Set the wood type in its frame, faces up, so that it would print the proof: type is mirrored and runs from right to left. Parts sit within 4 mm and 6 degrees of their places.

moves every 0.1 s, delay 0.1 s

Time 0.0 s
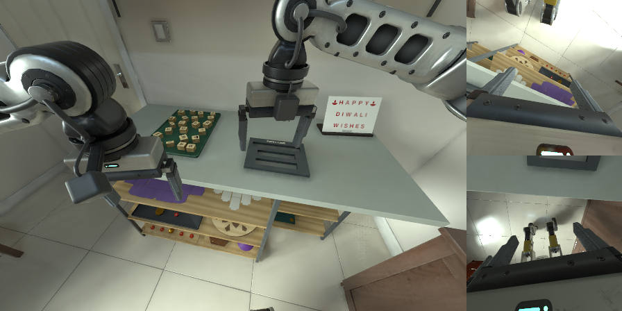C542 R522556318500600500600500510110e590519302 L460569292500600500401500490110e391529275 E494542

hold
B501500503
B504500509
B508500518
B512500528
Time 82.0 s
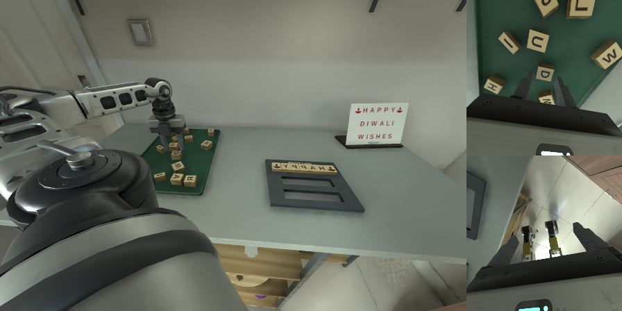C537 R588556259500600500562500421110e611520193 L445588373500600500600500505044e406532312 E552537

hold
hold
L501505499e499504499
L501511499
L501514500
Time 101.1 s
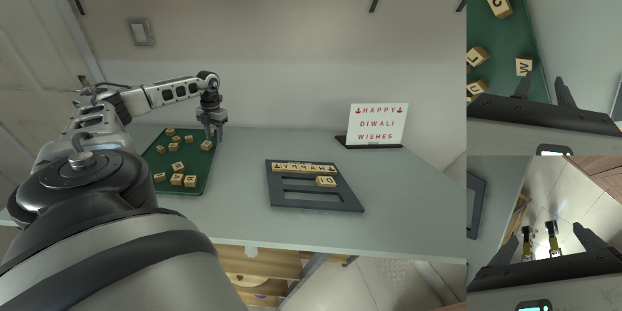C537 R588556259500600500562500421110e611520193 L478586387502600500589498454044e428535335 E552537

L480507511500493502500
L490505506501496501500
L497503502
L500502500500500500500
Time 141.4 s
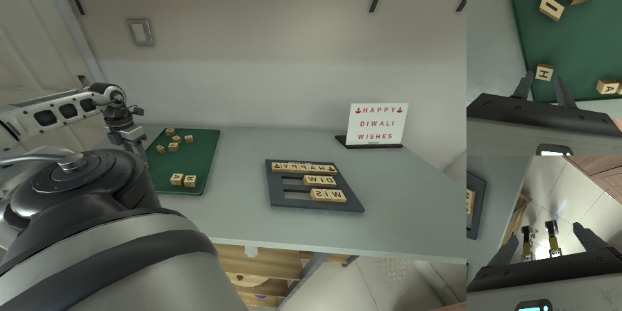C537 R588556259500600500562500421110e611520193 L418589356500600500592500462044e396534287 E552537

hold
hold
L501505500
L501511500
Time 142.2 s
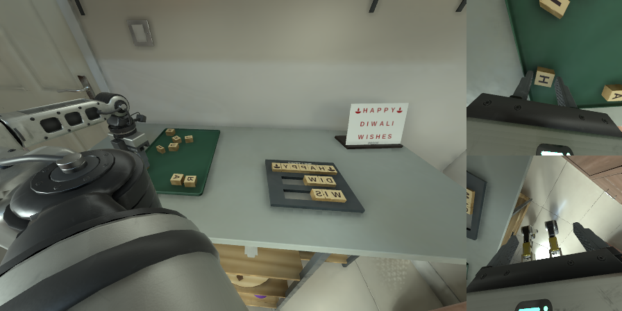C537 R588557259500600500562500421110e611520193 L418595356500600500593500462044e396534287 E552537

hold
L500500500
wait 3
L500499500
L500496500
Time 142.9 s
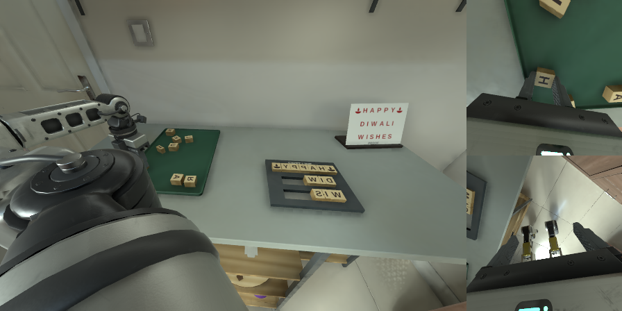C537 R588557259500600500562500421110e611520193 L418595356500600500593500462033e396534287 E552537

L500492500
L500482500
L501475500500501500500e500498500
L505477500500504500500
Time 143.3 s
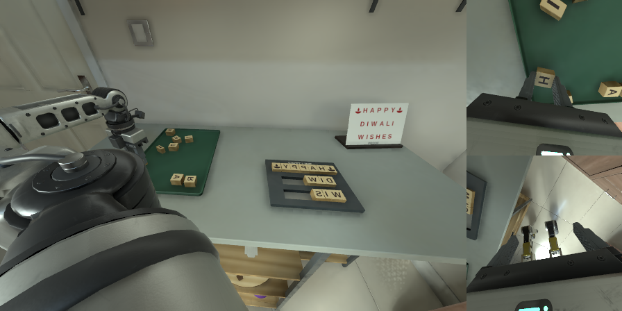C537 R588557259500600500562500421110e611520193 L418589356500600500593500462033e396533287 E552537

L511485499500510500500
L523493499500521500500
L534498499500531500500
L543500498500539500500e504503517
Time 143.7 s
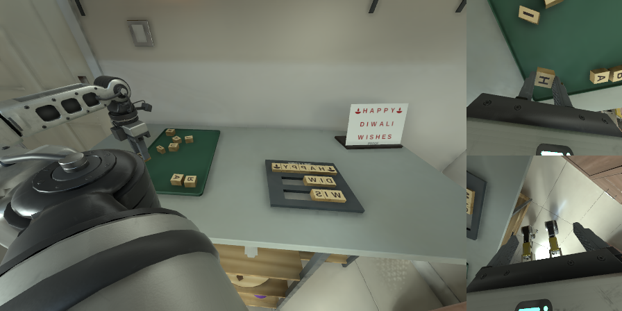C537 R588557259500600500562500421110e611520193 L427584356500600500577500436033e397532290 E552537

L549500496500544500500e506503521
L552500495500546500500e508501525
L552500494499547500500e511503530
L552500494499547500500e513504532
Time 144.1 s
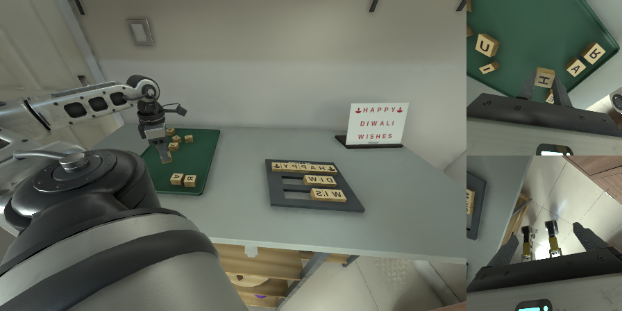C537 R588556259500600500562500421110e611520193 L447583354500600500528501404033e399533298 E552537

L552500493500547500500
L552500492500546499500
L552500491500546499500
L552500490500547500500
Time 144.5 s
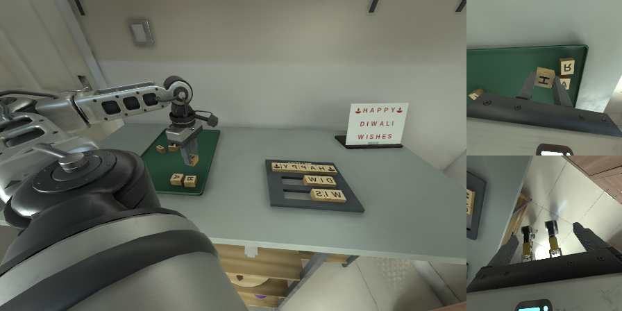C537 R588556259500600500562500421110e611520193 L472584350500600500450500413033e409533316 E552537

L553500489500547500500
L553500488499546500500
L552500487499546500500
L551500486500547499500
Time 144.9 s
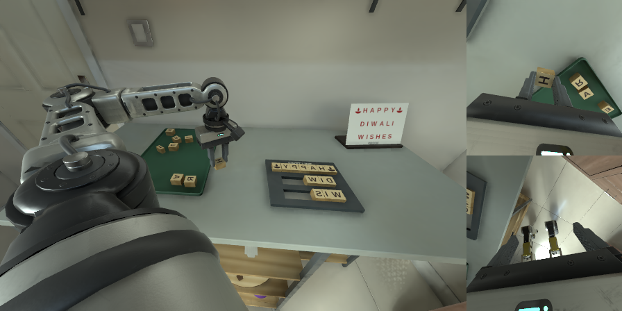C537 R588556259500600500562500421110e611520193 L492584346499600500409499458033e420534329 E552537

L551500485500547499500
Re500500500 L551500485500546500500e549501525
L550500484500546500500
L550499483500547499500
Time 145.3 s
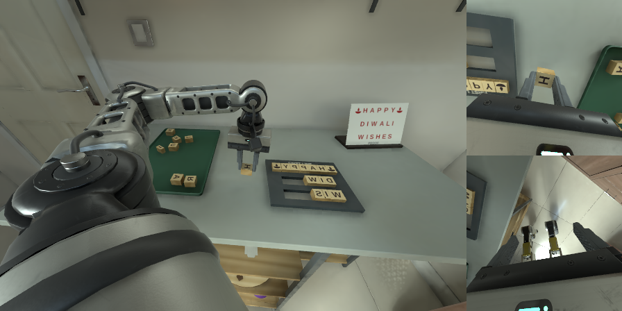C537 R588556259500600500562500421110e611520193 L518584338499600500407499536033e446536344 E552537

L549500482500547499500
L549500481500547500500
L548500481500546500500
L546502481500545499500e550500499
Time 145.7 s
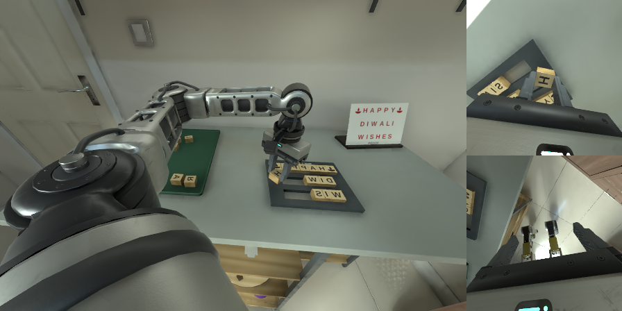C537 R588556259500600500562500421110e611520193 L536584331499600500445500584033e464537347 E552537

L543504481500543499500e546497496
L534505484500535499500e535499495
L524506489500525500500
L513506494500514500500
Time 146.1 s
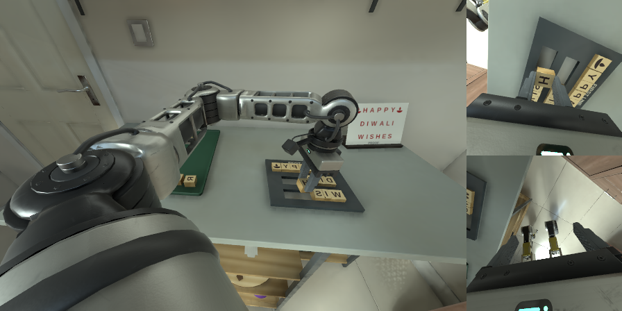C537 R588556259500600500562500421110e611520193 L553585324500600500500500600033e483536346 E552537

L505505498
L501503500500501499500
hold
hold
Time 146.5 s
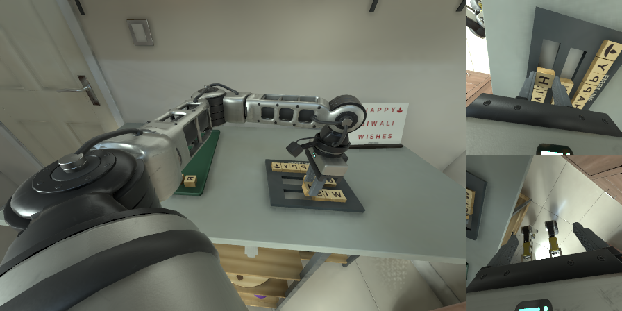C537 R588556259500600500562500421110e611520193 L556587323500600500508500600033e487537345 E552537

hold
L500501500
L500503500
L500507500
L500509500
L500510500
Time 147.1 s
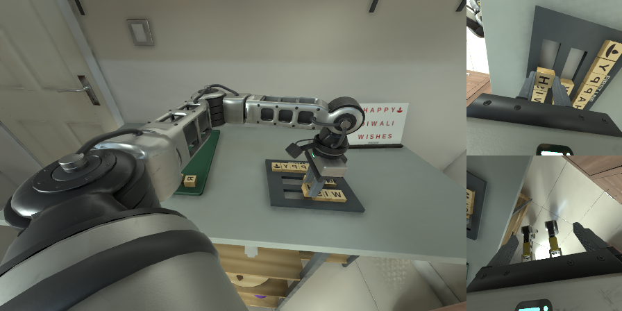C537 R588556259500600500562500421110e611520193 L556588323500600500508500600033e487538345 E552537

L500510500
L501508500
L502506500
L502504500
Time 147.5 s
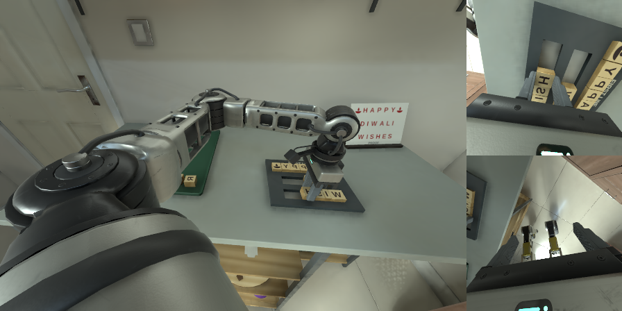C537 R588556259500600500562500421110e611520193 L556593323500600500508500600033e487540345 E552537

L501503500
hold
hold
L500500499500500500511
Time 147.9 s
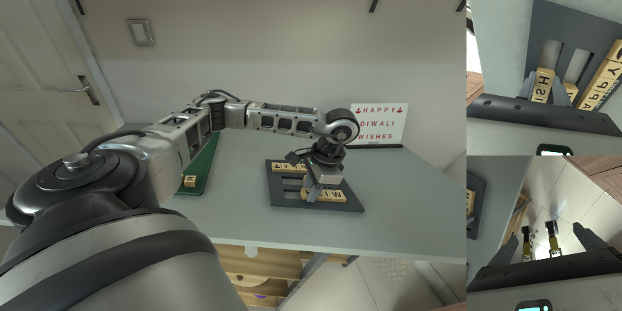C537 R588556259500600500562500421110e611520193 L556594323500600500508500600033e488540345 E552537

hold
hold
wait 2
L500498501
L500494501
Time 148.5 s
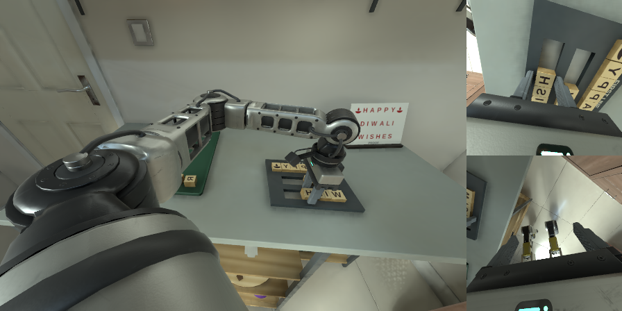C537 R588556259500600500562500421110e611520193 L556594323500600500508500600044e488540345 E552537

L499484501500499500500
L496477504500498500500
L487482511500494500500
L476491519500489500500
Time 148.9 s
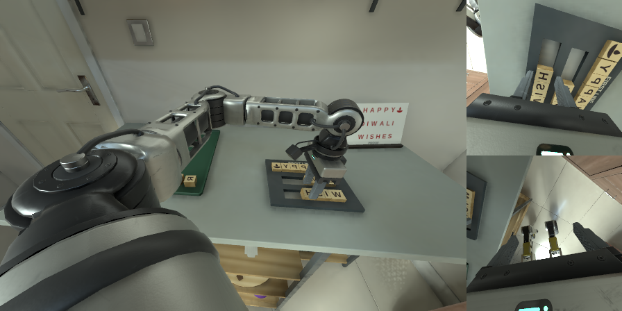C537 R588556259500600500562500421110e611520193 L556588324500600500507500600044e487538346 E552537

L465497528500485500500
L455499533500481500500
L448500533500479500500
L445500530500478500500
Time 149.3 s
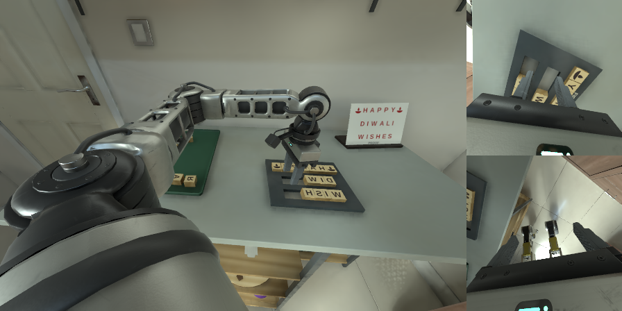C537 R588556259500600500562500421110e611520193 L538585337501600500481500598044e463537347 E552537

L443501526500478501500
L442501523500478501500
L440500519500478500500
L439500516499478500500
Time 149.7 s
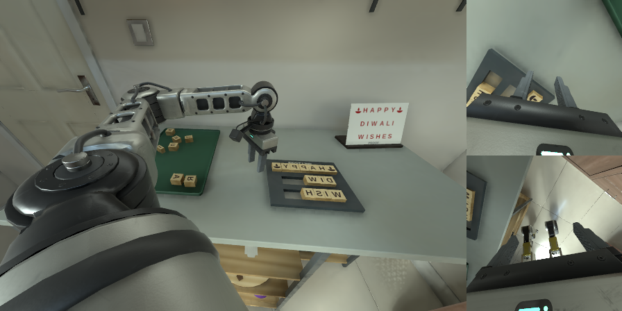C537 R588556259500600500562500421110e611520193 L513585348501600500449500586044e438536341 E552537

L438500512499477501500
L437500508500477501500
L437500503500477500500e453495459
L437500500500477500500e457497454
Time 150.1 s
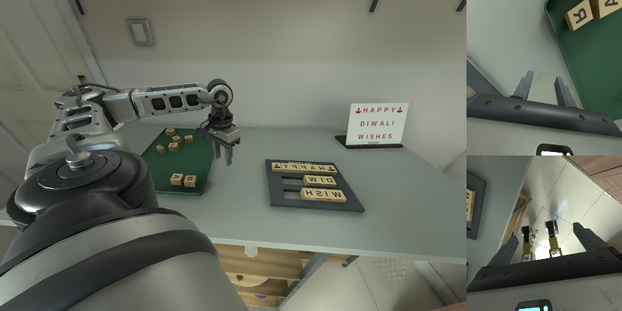C537 R588556259500600500562500421110e611520193 L489585352500600500426500567044e420534329 E552537

L437500496500477501500e462497451
L437500492500476501500e466499447
L438500487500475501500e471500444
L439500483500475500500
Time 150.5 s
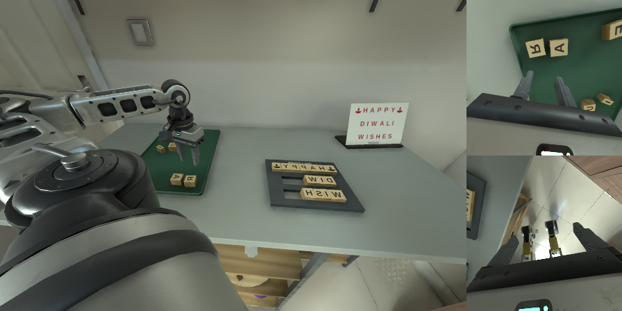C537 R588557259500600500562500421110e611520193 L458586349501600500405500533044e400533301 E552537

L442501480500476500500
L447503478500477501500e489500446
L459505480499481501500
L471506485499486500500
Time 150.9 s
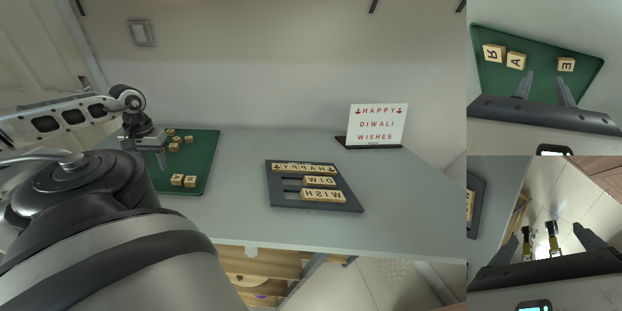C537 R588557259500600500562500421110e611520193 L437587342500600501400500501044e395533282 E552537

L484505491500492500500
L493504496500497501500
hold
hold
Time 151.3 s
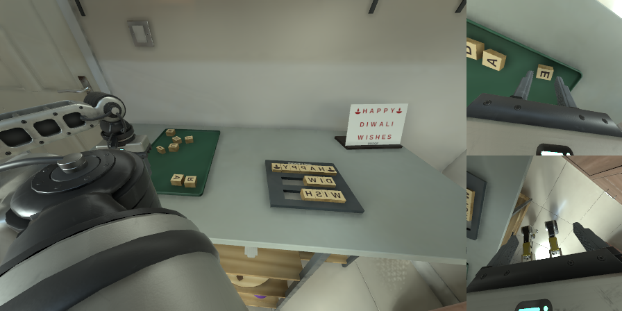C537 R588557259500600500562500421110e611520193 L428589337500600500401500487044e395533273 E552537

hold
hold
L500506500500499500500
L500512500
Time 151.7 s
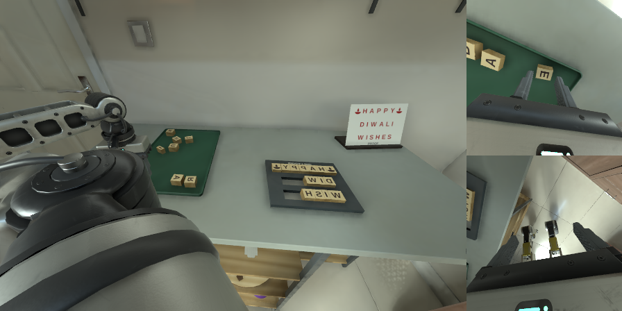C537 R588557259500600500562500421110e611520193 L428590337500600500401500487044e395533273 E552537

L500514501
L500513501
L500509500e500507500
L501503500500500500476e499505498
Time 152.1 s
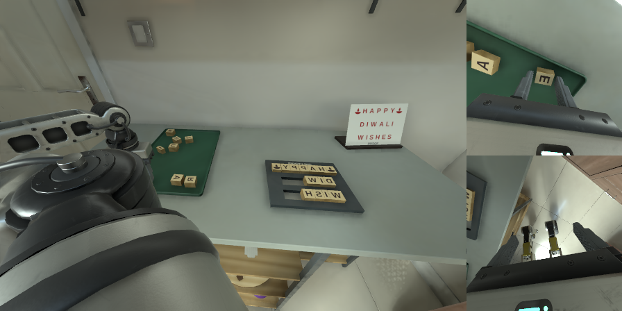C537 R588557259500600500562500421110e611520193 L428595337500600500401500486044e395534274 E552537

L500500500
hold
hold
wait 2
L500499500
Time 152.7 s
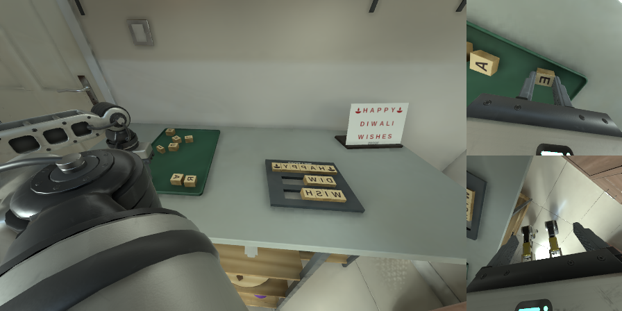C537 R588556259500600500562500421110e611520193 L428595337500600500401500486033e395535274 E552537

L500496500
L500492499
L500482499
L501474501500499500500
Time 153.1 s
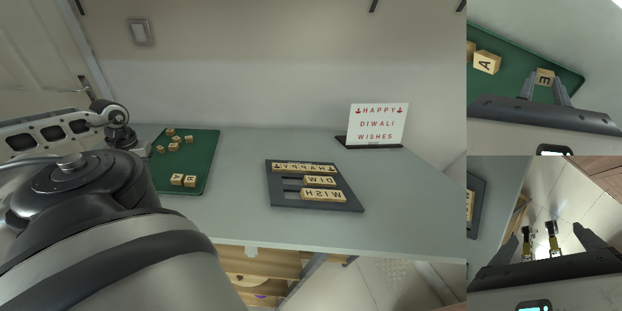C537 R588556259500600500562500421110e611520193 L428591337500600500401500486033e395533273 E552537

L506477503500498500500
L512486506500496500500
L525493512500491500500e502501527
L538498518500486500500
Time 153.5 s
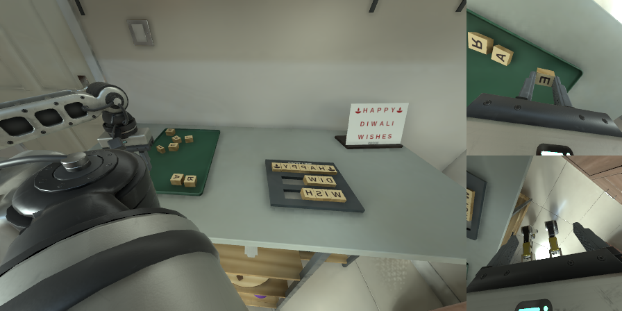C537 R588556259500600500562500421110e611520193 L434584340500600500402500479033e395531280 E552537

L550500520500483500500
L557500519500481499500
L560500516501480499500e521502557
L561500512501480499500e525506555
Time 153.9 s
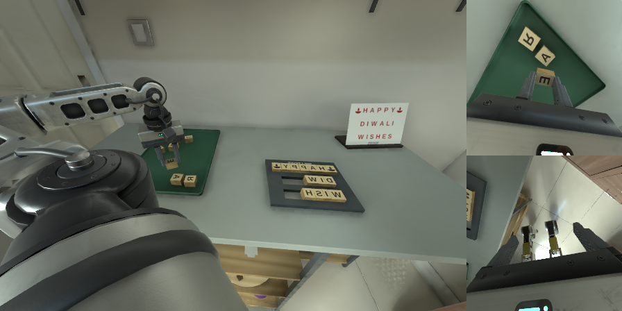C537 R588556259500600500562500421110e611520193 L454583347500600500410500457033e399530297 E552537

L562500508500480500500e532505555
L563500504500480500500e536506552
L563501499500481499500
L563500495500481499500
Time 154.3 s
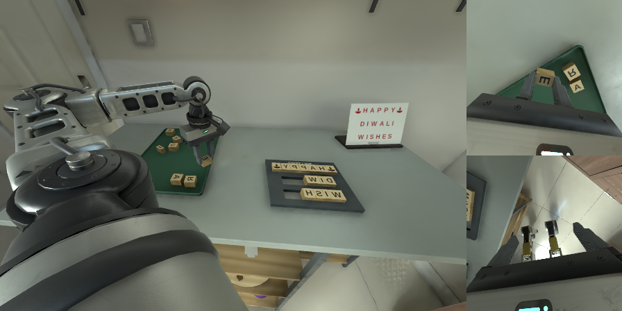C537 R588557259500600500562500421110e611520193 L481584350499600500426500432033e413533321 E552537

L562500490500481500500
L562500487501481500500
L560500484501481499500
L559500480500482499500
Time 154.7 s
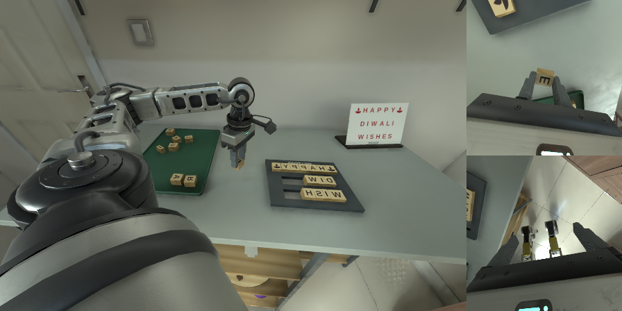C537 R588556259500600500562500421110e611520193 L512584345500600500451500413033e440537342 E552537

L558500475500482499500
L556500472500482500500e560502512
L552501469500482500500e556499507
L548503468500483499500e552501502
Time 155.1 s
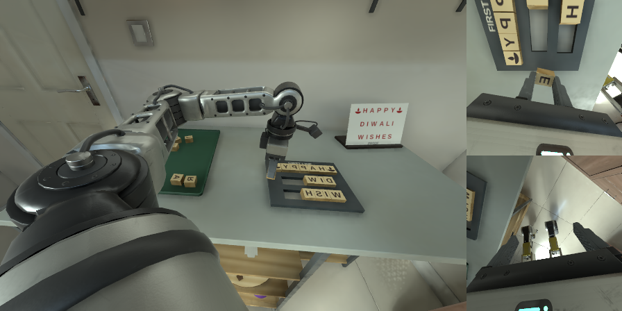C537 R588557259500600500562500421110e611520193 L536584333499600500476500403033e466538347 E552537

L537506473500487499500
L526506480500490499500
L514506488500494499500
L505505495500498500500
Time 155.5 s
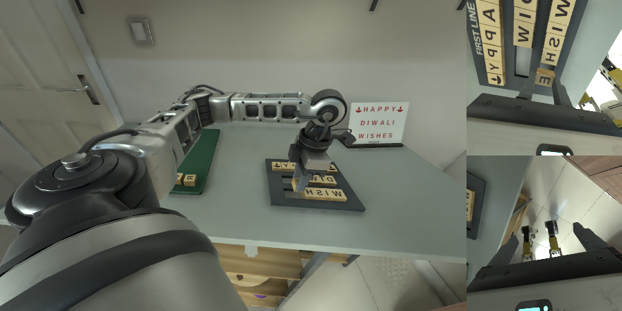C537 R588555259500600500562500421110e611519193 L548585324500600500492500400033e480539347 E552537

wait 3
L500500500
hold
L500502500
L499504500
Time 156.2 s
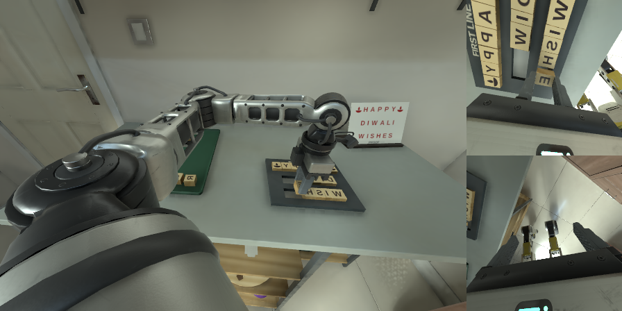C537 R588555259500600500562500421110e611519193 L549586324500600500492500400033e481539347 E552537

L499507500
L500509500
L500510500
L501509501
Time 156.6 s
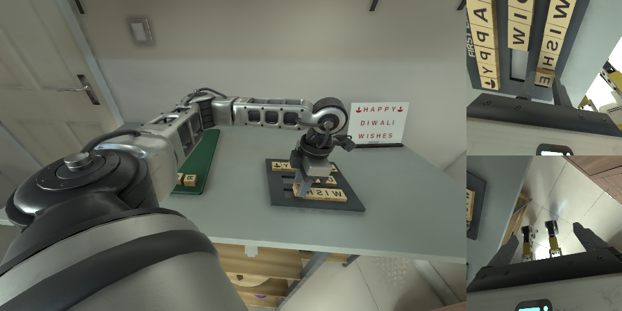C537 R588555259500600500562500421110e611519193 L548589324500600500492500400033e480541347 E552537

L501508500
L502506500
L502504500
L501503500
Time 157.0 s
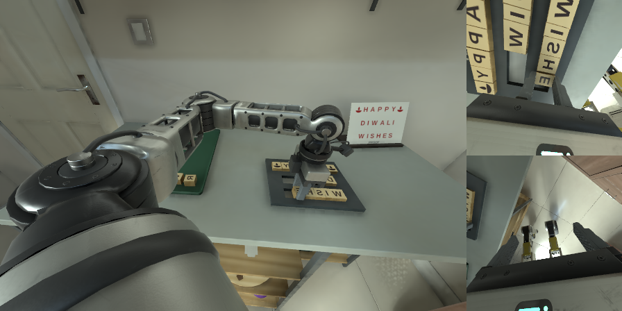C537 R588555259500600500562500421110e611519193 L549592324500600500492500400033e481542346 E552537

hold
hold
L500501500500500500511
hold
